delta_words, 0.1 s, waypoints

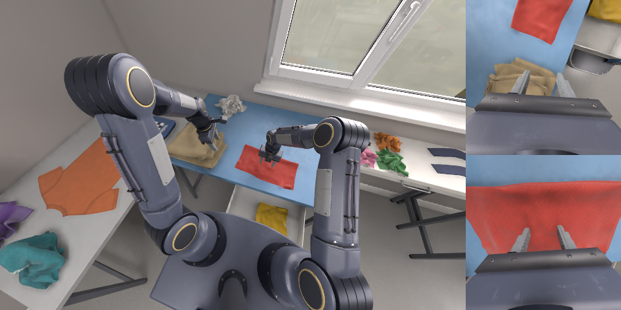R 191 745 445, 0 100 0, 92 0 -39, 55. L -80 582 458, 26 96 5, -12 9 -99, 55. Base. Camera 1555, 0 83 56, 100 0 0

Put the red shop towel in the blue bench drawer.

R right 1 down 12 tipaway 1 L right 0 tipaway 0 B500500500
